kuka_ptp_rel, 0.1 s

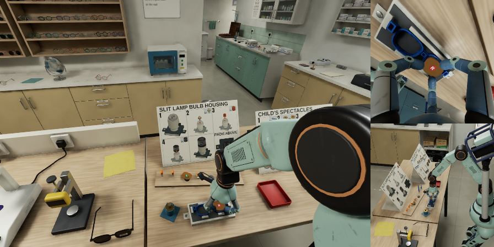R joints -14 24 112 -2 36 75, 430 114 33, 1 1 -100, 51 -86 0, 35, tips 0 -26 133, 22 12 133, -22 12 133. Torso joints 289. Base. Camera 60 217 659, 83 6 -56, 8 -100 0

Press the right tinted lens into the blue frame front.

PTP_REL {A1 0.00, A2 0.30, A3 0.04, A4 -0.02, A5 -0.35, A6 0.02}
GRIP(20.3)
